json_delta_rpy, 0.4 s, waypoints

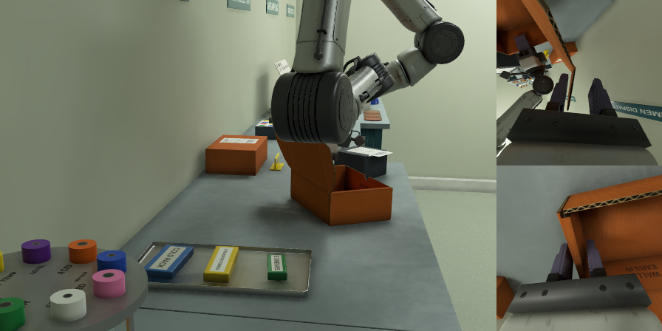R 50 -269 52, 0 0 -100, -39 92 0, 26. L 74 -24 251, 58 -64 -50, 80 34 49, 36. Base. Camera 98 1233 432, 9 -97 -23, -100 -9 0

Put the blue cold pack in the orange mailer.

{"right": {"position": {"x": -2.4, "y": 3.8, "z": 56.0}, "rotation": {"roll": 4.4, "pitch": -1.7, "yaw": 5.7}, "grip": 0.53}, "left": {"position": {"x": 24.2, "y": 62.6, "z": 20.0}, "rotation": {"roll": -0.6, "pitch": 1.7, "yaw": 9.9}, "grip": 0.83}, "base": {"forward": 0.1, "left": 0.0, "turn_left": 0.0}}
